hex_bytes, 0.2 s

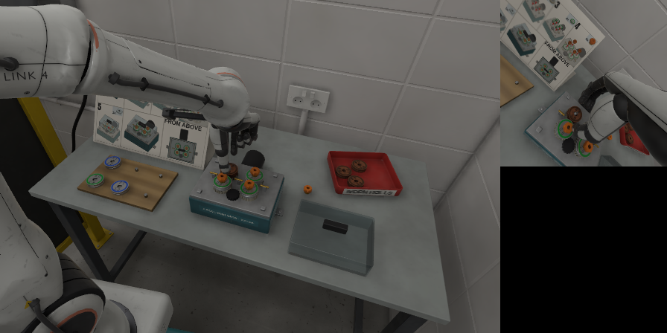R -39 547 615, 2 100 -2, 11 2 99, 54, tips 21 29 176, 34 104 178, 9 104 178, -14 57 94, -31 56 84. Base. Camera 699, 3 68 73, 100 -4 0

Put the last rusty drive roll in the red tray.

7FD81C8017FE8045529A7800800800800800800800800800800800800800800800800800800
